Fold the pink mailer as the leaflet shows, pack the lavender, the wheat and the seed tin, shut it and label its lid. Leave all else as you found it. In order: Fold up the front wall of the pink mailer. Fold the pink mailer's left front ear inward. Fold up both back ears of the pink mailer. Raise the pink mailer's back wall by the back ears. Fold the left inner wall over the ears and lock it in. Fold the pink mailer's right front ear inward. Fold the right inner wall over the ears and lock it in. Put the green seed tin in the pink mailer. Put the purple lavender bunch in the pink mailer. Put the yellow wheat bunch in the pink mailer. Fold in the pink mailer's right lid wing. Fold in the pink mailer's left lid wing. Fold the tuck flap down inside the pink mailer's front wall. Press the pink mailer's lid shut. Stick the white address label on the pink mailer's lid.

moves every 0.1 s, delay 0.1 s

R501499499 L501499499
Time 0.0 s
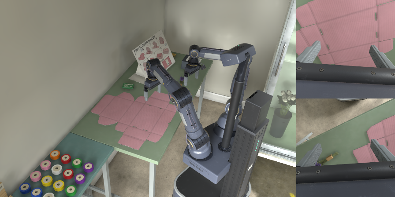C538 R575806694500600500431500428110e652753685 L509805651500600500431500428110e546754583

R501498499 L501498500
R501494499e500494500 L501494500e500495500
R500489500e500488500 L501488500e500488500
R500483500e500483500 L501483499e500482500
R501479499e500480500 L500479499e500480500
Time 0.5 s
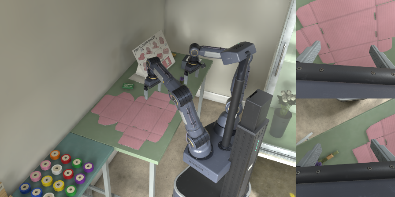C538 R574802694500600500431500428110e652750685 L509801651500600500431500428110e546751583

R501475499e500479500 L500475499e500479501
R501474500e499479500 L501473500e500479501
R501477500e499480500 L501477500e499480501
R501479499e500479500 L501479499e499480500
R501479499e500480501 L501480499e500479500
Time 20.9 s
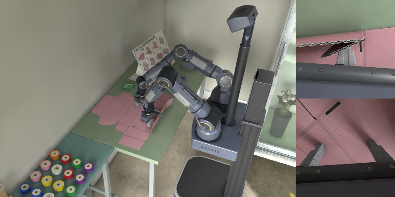C538 R491850670500600500560500420100e552746691 L504847628506599513442513419000e526723585

R500488509500508500500 L464497470499488499500
R501493516499514500485 L457496478498491500537
R501498521499517500500e504501513 L453497489497494501500
R501500522499517500478e504502513 L450500497497496501509
R502501521499517500500 L451503504498498501500
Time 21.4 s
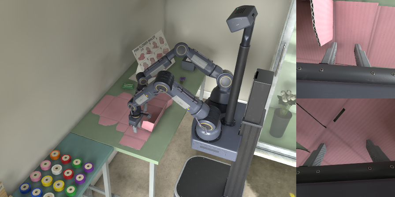C538 R492847678500600499539499408078e555745696 L479846617504599509459510409040e520729581

R502500521499517500492 L451504509498499501500
R502500520499517500500 L452505512498500501500
R502500521499517500492 L457505512
R502500520499517500500 L474503507499500502500
R502500520499517500493 L491500502
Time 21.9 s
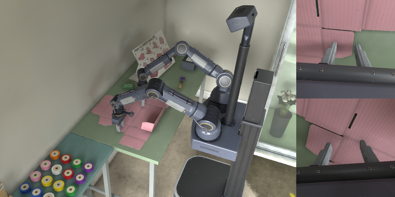C538 R492847688500600497510497401062e556744699 L457848622504600507460508409040e512743587

R503500520499517500500 L500498500500500501500
R502500520499517500493 L501499500
R502501520499517501500
R502501521499516501492
R502500521498517500500
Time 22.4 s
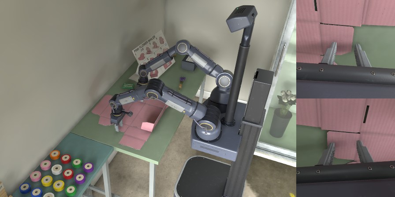C538 R493848699498600495477495403041e558744703 L456848622503600506460507409040e511744587

R501499519499516500500
R501500511500509500500
R501500503500503500500
hold
R501499500
R501500500
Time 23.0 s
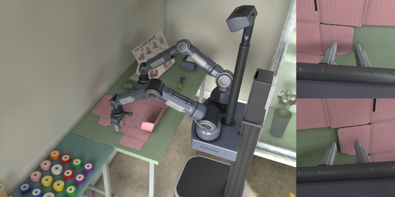C538 R493848706497600494460493409040e559745706 L456848622503600506460507409040e511744587

R501503499500499500500 L502501500
R501506498500498500500 L504503500500499500500
R499505495 L505504500
R497501492 L505504501500499500500
R498497493 L505502504
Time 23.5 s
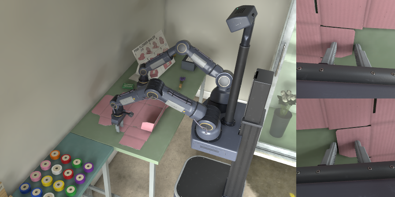C538 R492850705497600494461493408040e559746706 L457850622503600506461507408040e511744588

R500495497 L505500507
R500491498498500501500 L505498508
R500486496495500502500 L504495507
R498481491490500504500 L504490506503500499500
R496477488486500506500 L504486506506500498500
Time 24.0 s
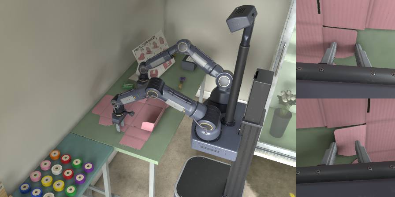C538 R492845704496599490461490408041e560745706 L458849623502600505461506408041e512744589

R494474483485500507500 L505481508510500496500
R492474477486500506500 L506477512514501494500
R489479469490499504500 L508475517515501493500
R486486464494499503500 L510474523514500494500
R485497461496500502500 L514479531511500496500
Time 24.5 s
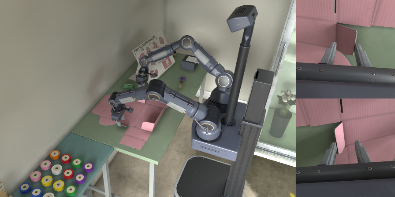C538 R488832694488595471463468413040e565741711 L460837627510597524463526411040e512741580

R485508463496500501500 L517486536507501497500
R488520469496500501500 L518498539
R491528476 L517509538503500498500
R492527480498500501500 L516520534503500498500
R496525489500500501500 L512528525503500499500
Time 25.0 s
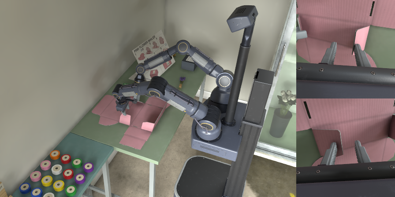C538 R480841677486593466464463414040e557748704 L468835647515593532464536414040e513740586

R502505502504500499500 L510526519
R508483514509500497500 L507524510
R511478522512500495500 L501505498496500502500
R513488526513500493497 L495484486491500504500
R515494523512500491500 L490479477488500506500
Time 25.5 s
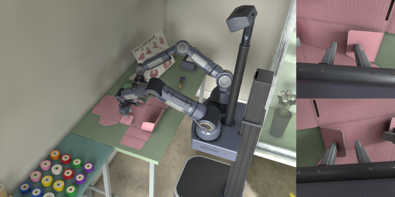C538 R484838684493598482462480410040e557743699 L469841649512595528463530412040e513742591

R517498516509499489494 L489487473487500505494
R517501513507499487500 L492497479487501500500
R517501512506499488500 L495503486488501496487
R511500507504499492500 L497506490489501494500
L497506490489501493477
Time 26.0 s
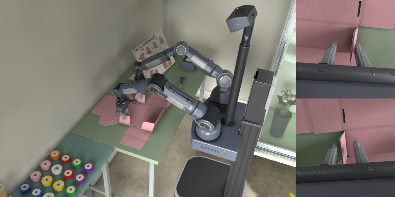C538 R491838691512599494461499408034e555744695 L465839640512599508462512408037e514741595

L497507490488501492500
R501500500 L497508489488501492500
L498505492
L500501497498500499500
L501499499499500500500
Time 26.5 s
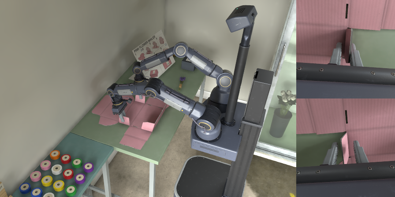C538 R492838692513599495461500408034e555744695 L463842635524597491461501408017e511754603

L501499500500500500483
L501499501500500500500
L501499500
hold
hold
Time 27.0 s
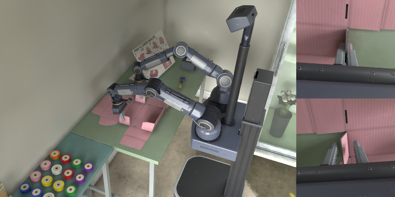C538 R492838692513599495461500408034e555744695 L463842635524597490461500408002e511754603

hold
hold
hold
R501501499 L502499499
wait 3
R504499498499500498500 L503497499503500508500
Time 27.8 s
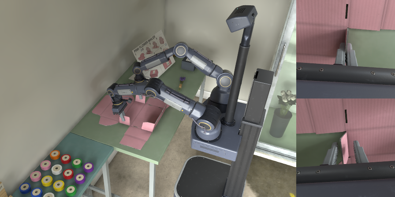C538 R492838691513599495461500408034e554744695 L463842635524597490461500408002e511754603

R508499496498500496500 L505494498506500515500
R509499496498500495500 L507494497508500518500
R508500496498500495500 L507495497508501518500
R508500496498500495500 L507495497508501518500
R509500496498500495490 L507496497508500518500
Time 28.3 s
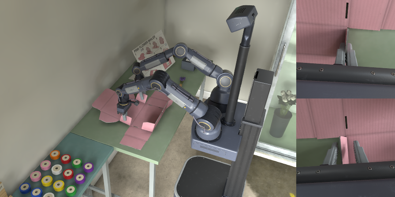C538 R495838690521597491461500408034e553746695 L466840634497600501461500408002e520732595

R509500496498500495500 L508497497508500519500
R508499496498500495483 L508497497508500519500
R508499496498500495500 L508498496508500518500
R508500497498500495500 L508499497507500517500
R505500498 L506500498504500511500
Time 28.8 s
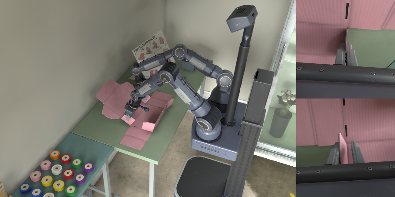C538 R499838688529595488462500408017e552748695 L469838632467593514461500408002e530722595

hold
hold
R501499499500500500483
hold
hold
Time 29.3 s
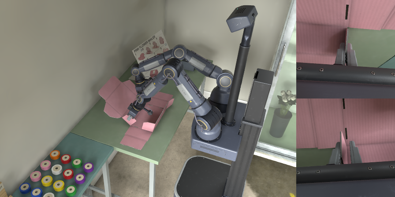C538 R500838687532594487462500408017e552749695 L471837632459589518461500408002e534720599

hold
hold
hold
L501499500
hold
hold
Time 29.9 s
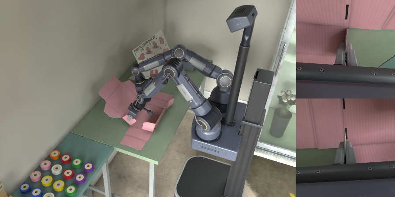C538 R500838687532594487462501408002e552749695 L471837632459589517462500408002e534720599

hold
L500499500500500500522
hold
hold
hold
L501500500
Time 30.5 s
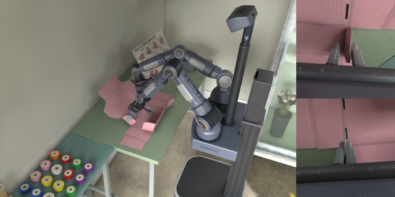C538 R500838687533594487462500408002e552749695 L471837632459590517461500408024e534720599

hold
hold
hold
R502500499501500504500 L504493497
R504502498504500511500 L512477492
R507504497507501517500 L519467484500498498493
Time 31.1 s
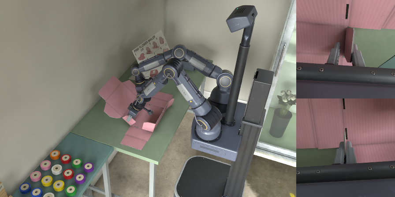C538 R500838687531594487462500408002e553748695 L471836632459590517462500408024e535719599

R508505497508501518500 L520472474500493493500
R507505497508500518500 L517481467500490489487
R506506498508500518500 L512490465500489488500
R506507498507500518500 L507496465499487488485
R506508498507499517500 L500502464499486489500
